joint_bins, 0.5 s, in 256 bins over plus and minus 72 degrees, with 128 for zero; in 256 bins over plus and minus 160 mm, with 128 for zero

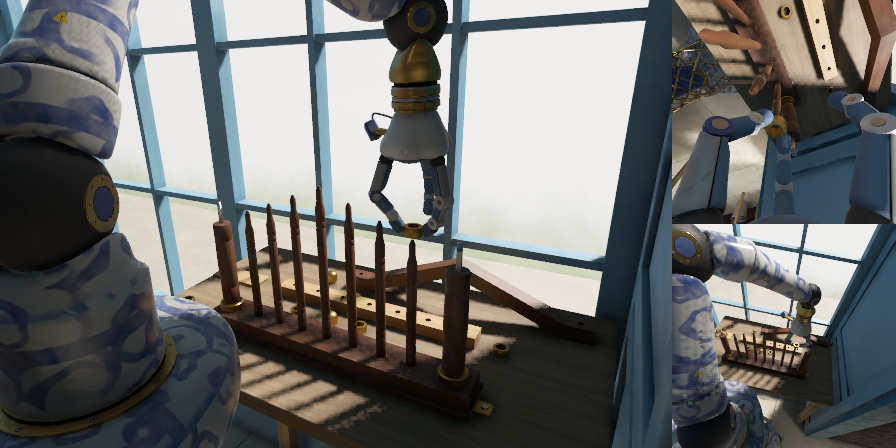R joints -28 31 -67 112 35 58 -1, 433 -176 261, 3 -1 -100, 58 -81 3, 56, tips 0 -23 146, 55 32 147, -19 11 147. Torso joints 570. Base. Camera -115 -400 473, 79 51 -34, 53 -85 -4

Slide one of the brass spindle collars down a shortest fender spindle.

135 148 135 112 122 145 137 73 128 128 128 128 128 128 128 128 128 128 128 128 128
